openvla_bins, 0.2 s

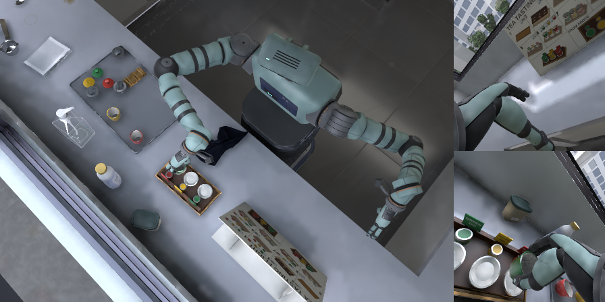R -177 62 1428, -2 34 94, -89 42 -17, 42, tips 13 13 104, 18 67 105, 3 69 105. L 524 254 1337, -2 33 94, 39 -86 32, 81, tips 13 10 103, 18 -89 104, 3 -89 105. Base. Camera 1479, 2 -34 -94

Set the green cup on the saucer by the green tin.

155 150 123 128 129 128 87 128 128 128 128 128 128 128 128 128 128 128 128 128 128 128 255 128 128 128 128 128 128 128 128 128 128 128 128
